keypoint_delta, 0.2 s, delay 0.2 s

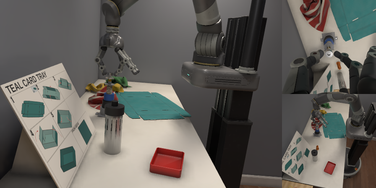R -130 189 1172, 0 100 0, 98 0 -18, 32, tips 0 -29 176, 30 123 159, 0 26 178, -30 125 157. Camera 405, 2 24 97, 100 -8 0

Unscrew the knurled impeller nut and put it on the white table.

R500501500520499518480499480t500505500i500502498m500495500r500500500
